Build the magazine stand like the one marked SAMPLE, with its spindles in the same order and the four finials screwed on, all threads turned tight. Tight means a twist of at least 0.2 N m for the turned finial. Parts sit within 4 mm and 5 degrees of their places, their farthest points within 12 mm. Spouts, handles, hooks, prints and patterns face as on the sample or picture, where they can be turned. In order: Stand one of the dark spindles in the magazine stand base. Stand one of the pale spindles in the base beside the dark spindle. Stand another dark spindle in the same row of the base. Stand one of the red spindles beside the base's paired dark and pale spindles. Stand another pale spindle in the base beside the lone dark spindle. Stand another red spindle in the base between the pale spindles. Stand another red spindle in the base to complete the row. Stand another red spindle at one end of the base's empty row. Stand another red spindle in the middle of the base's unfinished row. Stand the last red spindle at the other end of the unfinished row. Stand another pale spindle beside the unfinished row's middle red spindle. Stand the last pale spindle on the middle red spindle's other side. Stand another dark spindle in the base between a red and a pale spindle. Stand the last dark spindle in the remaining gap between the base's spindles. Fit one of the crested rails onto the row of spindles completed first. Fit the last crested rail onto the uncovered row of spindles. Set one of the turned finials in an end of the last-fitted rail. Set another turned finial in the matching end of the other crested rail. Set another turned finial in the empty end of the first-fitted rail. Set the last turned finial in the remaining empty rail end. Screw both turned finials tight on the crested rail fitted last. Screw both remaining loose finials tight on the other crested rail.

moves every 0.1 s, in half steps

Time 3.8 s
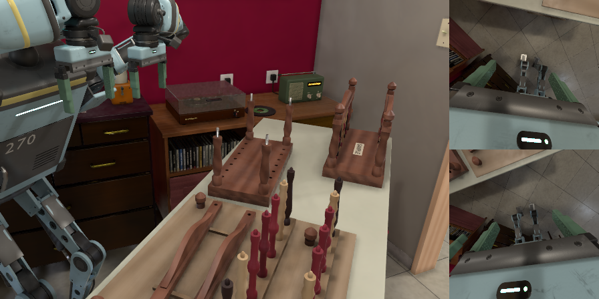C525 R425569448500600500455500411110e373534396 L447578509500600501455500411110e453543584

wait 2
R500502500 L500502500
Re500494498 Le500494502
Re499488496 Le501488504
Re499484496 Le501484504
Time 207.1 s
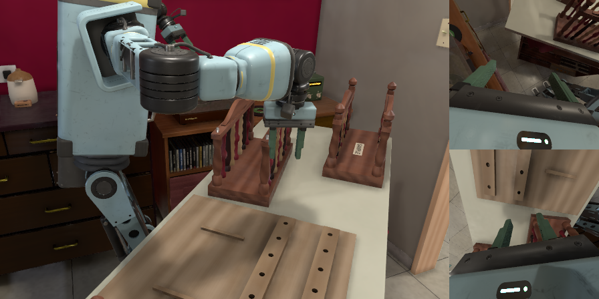C525 R535600447499600500400499504050e478541401 L462577647561577480470500405110e353548665

R479522392500556500500e426522469
R479520392500556500500e425524475
R479520392500554500500e433518481
R479520390498554500500e440514486
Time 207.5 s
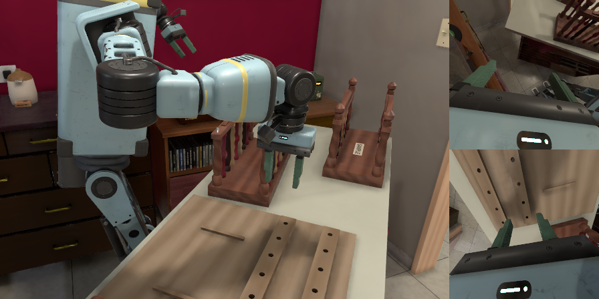C525 R531605424499600501410499544050e462545395 L462577647561577480470500405110e353548665

R481520390498556500500e449512490
R481520390500556500500e454512493
R479522390500556500500e462512496
R479522392500554500500e467508497
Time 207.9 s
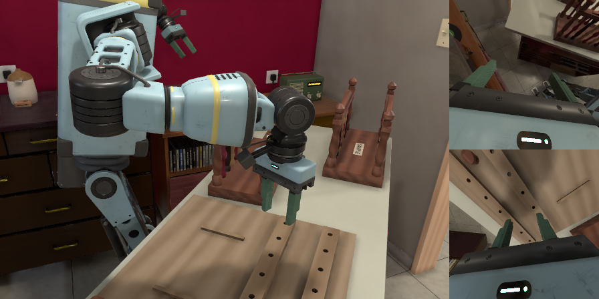C525 R526609401499600501436499577050e452548394 L462577647561577480470500405110e353549665

R482522393498554500500e477506499
R479526392498556500500e485506499
R479530392498554500500e492504500
R480532394500552498500e502504500
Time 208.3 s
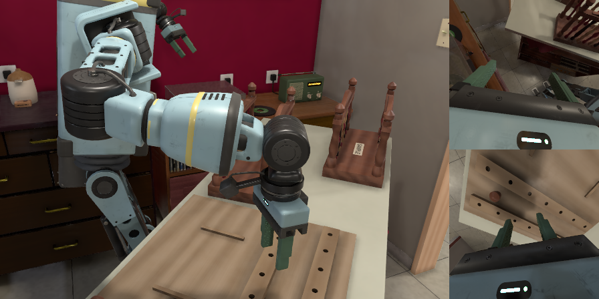C525 R522615378500600501472499596050e448549393 L462577647561577481470500405110e353548665

R481542400498542500500e513508503
R483550408498532500500
R489554429498520498500
R492556451498512498500
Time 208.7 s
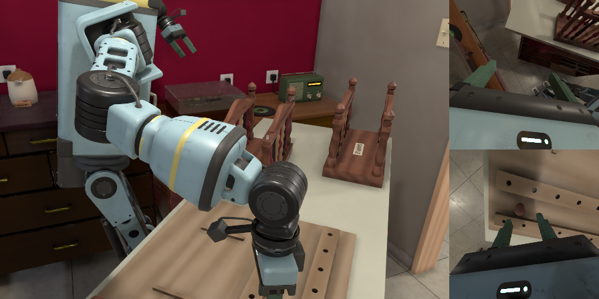C525 R519626360500600501493499600050e453551394 L462577647561577480470500405110e353549665

R497544476
R500528492
R500514500
hold
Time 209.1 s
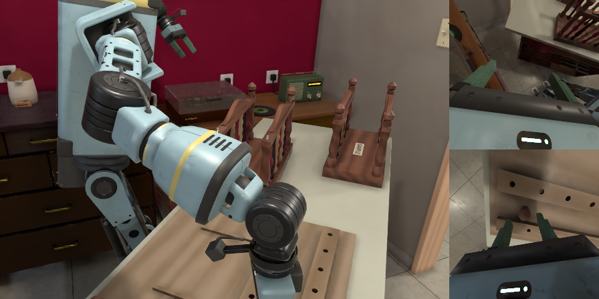C525 R518632358500600501494499600050e456551395 L462577647561577480470500405110e353549665

hold
hold
R502510502
R502522502
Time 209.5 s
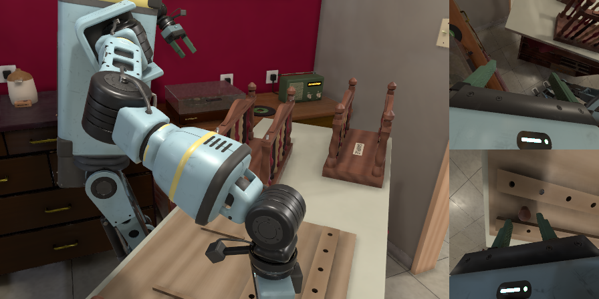C525 R519633358500600501494499600050e457552395 L462577647561577480470500405110e353549665

R502538502e513510505
R500550502e522516506 Le500502502
R500544500e520514506 Le500502502
R502528500
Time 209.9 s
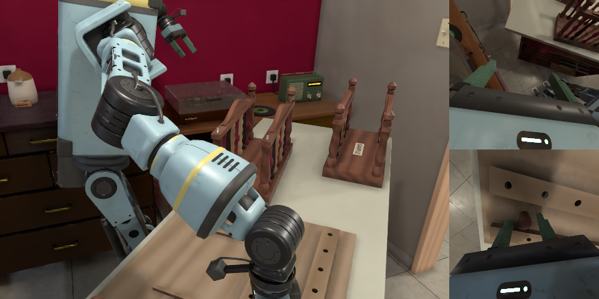C525 R519642359500600501494499600050e460554396 L462577647561577481470500405110e353549665

R500514500
hold
hold
R500500500500500500460
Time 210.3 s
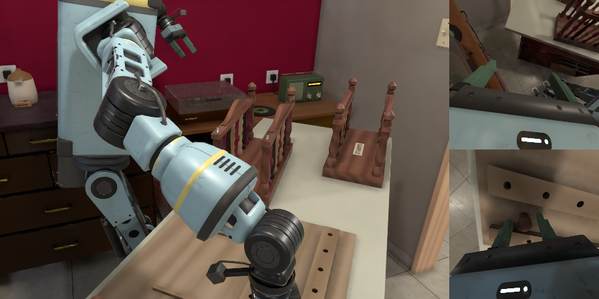C525 R519644359500600501494499600050e461554396 L462577647561577481470500405110e353549665

R500500500500500500460
R500500500500500500460
R500500500500500500471
hold
hold
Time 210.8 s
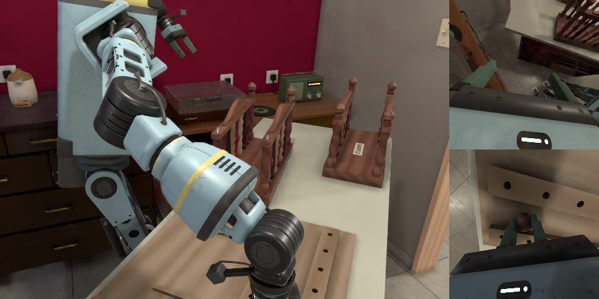C525 R519644359500600501494499600028e461554396 L462577647561577481470500405110e353549665

R500492500
R500480502
R500462510
R501446522
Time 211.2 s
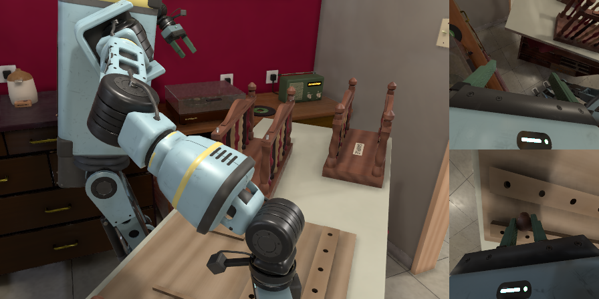C525 R519637360500600501494499600028e459553395 L462577647561577481470500405110e353549665

R503434544502500502500
R505430564e452490494
R506432578e456496495
R508438586500500500500
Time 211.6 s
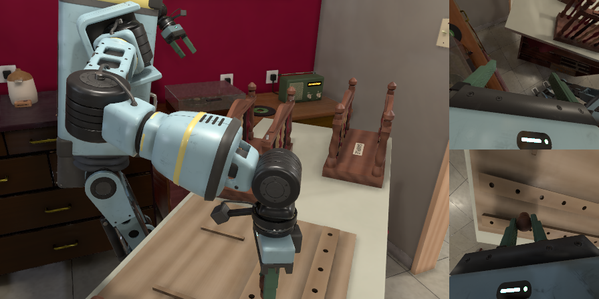C525 R520622374500600501494499600028e449550394 L462577647561577481470500405110e353549665

R509444592
R508450594
R508450596e494498499
R508450596e502502500
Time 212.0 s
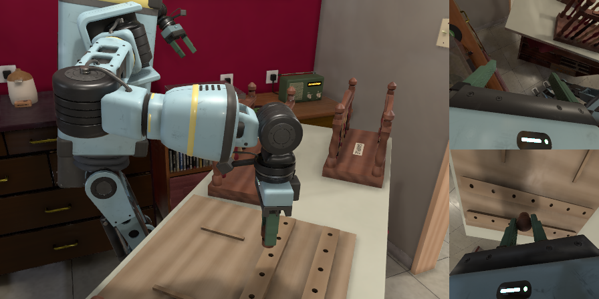C525 R521611394500600500494500600028e445549393 L462577647561577481470500405110e353549665

R508452596e510498500
R508452596e518494500
R508450596e525492501
R508446594e533496503
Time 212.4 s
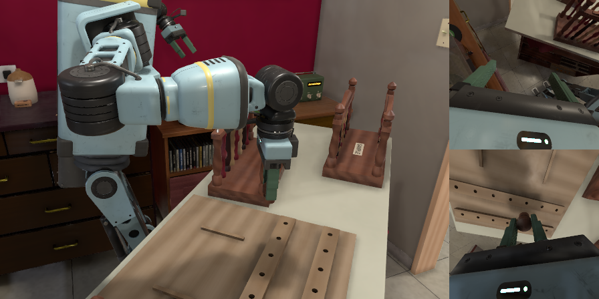C525 R523601412500600500494500600028e449548393 L462577647561577481470500405110e353549665

R507448593
R509446592
R508444594
R508444594
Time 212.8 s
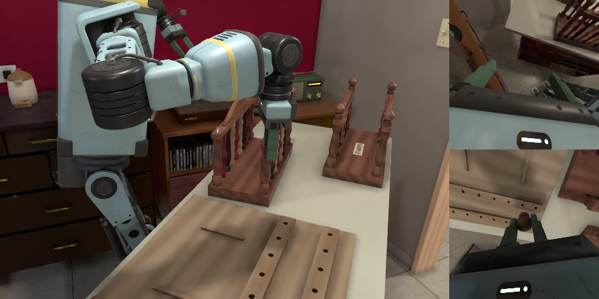C525 R524588434500600500494500600028e458545394 L462577647561577481470500405110e353549665

R507446593
R508450594
R508454598
R509462600
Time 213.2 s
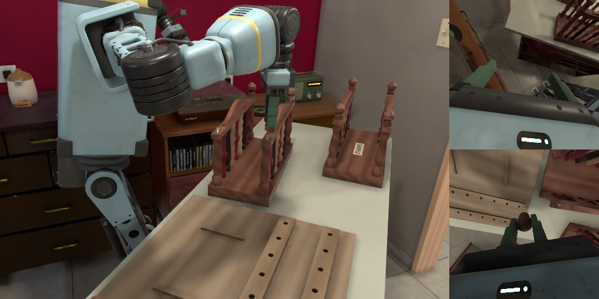C525 R526578454500600500494500600028e473541399 L462577647561577481470500405110e353549665

R507476603
R506494599
R505516583500500500500e562480540
R505532560e541486528
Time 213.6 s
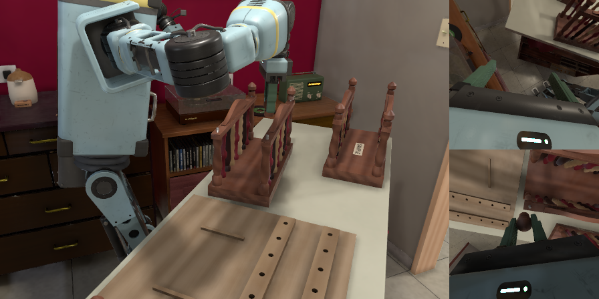C525 R527578474500600500494500600028e489536407 L462577647561577481470500405110e353549665

R503532532
R500526510
R500514500
R500508500
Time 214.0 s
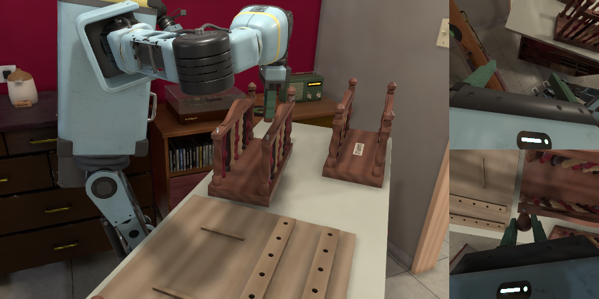C525 R527583476500600500494500600028e491536409 L462577647561577481470500405110e353549665

hold
hold
hold
R502510498498500500500
R504522497498500502500
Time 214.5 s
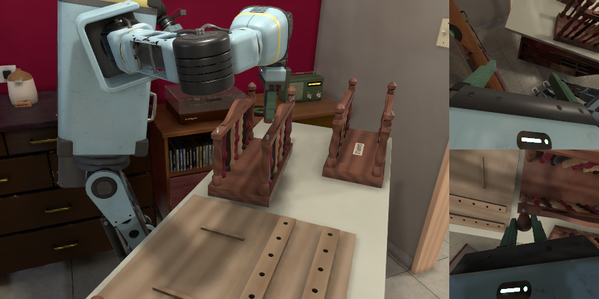C525 R527583476500600500494500600028e492536409 L462577647561577481470500405110e353549665

R502530500
R500532500
R500530498
R500522500500494498500
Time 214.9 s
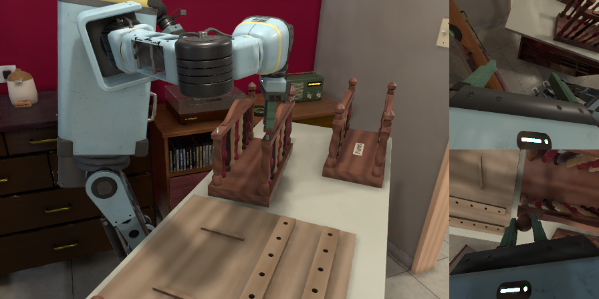C525 R528590476498600499494500600028e492537409 L462577647561577481470500405110e353549665

R500514500500460500500
R500510500500426500500
R502506500502410500500
R500508500502412500500
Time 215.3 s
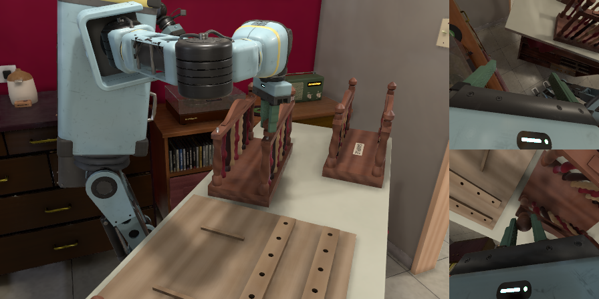C525 R528592476499600499459500591028e492538409 L462577647561577481470500405110e353549665

R500512498500444502500
R502514498
R502508500500496500500
hold
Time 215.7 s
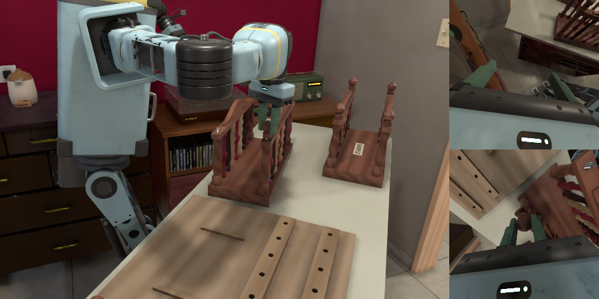C525 R527594476499600499431499572028e492538409 L462577647561577480470500405110e353549665

hold
R502502500500500500516
hold
R502502500
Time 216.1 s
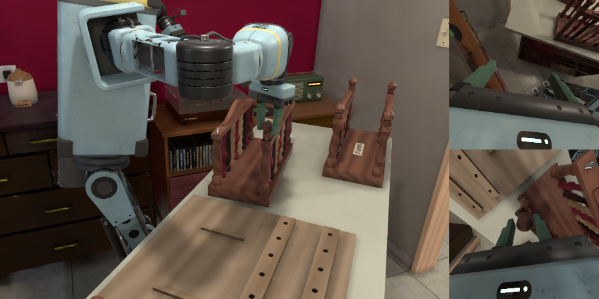C525 R528594476498600499431499572039e492538409 L462577647561577480470500405110e353549665

hold
hold
hold
hold
R500490500
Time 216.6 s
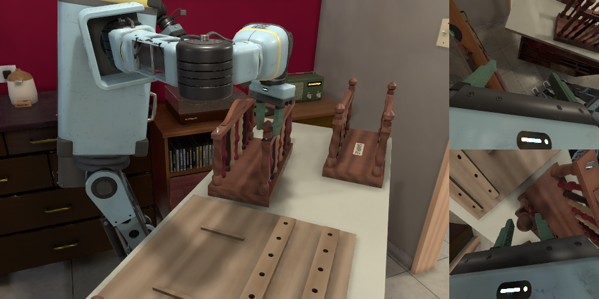C525 R528594476498600499431499572044e492538409 L462577647561577481470500405110e353549665

R500476500
R500456500
R500446500
R500452500
